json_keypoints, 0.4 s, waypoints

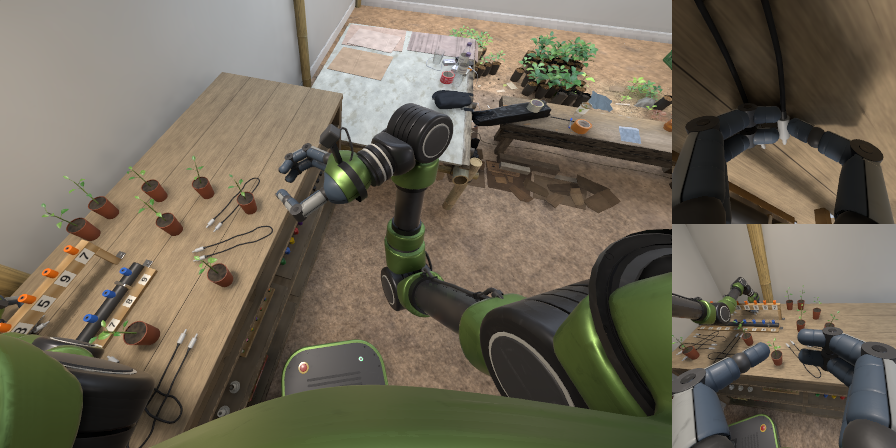R 386 47 1272, 25 92 -31, 97 -26 0, 27, tips 0 -23 129, 12 22 131, -12 22 131. L 337 799 861, -6 -10 -99, 95 31 -9, 6, tips 0 12 128, 12 -11 130, -12 -11 127. Base. Camera 99 -8 1608, 51 -7 -86, -13 -99 0
{"right": {"points": [356.3, -62.9, 1309.4, 362.8, 53.5, 1272.3, 408.6, 41.3, 1272.4], "thumb": [0.0, -22.9, 129.2], "index": [11.5, 21.5, 130.8], "middle": [-11.5, 21.5, 130.8]}, "left": {"points": [344.8, 810.9, 980.5, 349.5, 803.6, 860.1, 324.9, 795.4, 862.5], "thumb": [0.0, 11.7, 128.1], "index": [11.5, -11.4, 130.1], "middle": [-11.5, -11.4, 127.4]}, "base": [0.0, 0.0, 0.000]}

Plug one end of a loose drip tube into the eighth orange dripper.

{"right": {"points": [356.5, -62.1, 1309.3, 362.8, 54.4, 1272.3, 408.9, 42.1, 1272.4], "thumb": [0.0, -22.7, 129.6], "index": [11.5, 21.8, 131.0], "middle": [-11.5, 21.8, 131.0]}, "left": {"points": [342.8, 808.8, 1017.9, 355.8, 804.1, 896.9, 316.8, 791.2, 900.3], "thumb": [0.0, 19.0, 129.7], "index": [11.5, -18.4, 130.1], "middle": [-11.5, -19.2, 131.0]}}
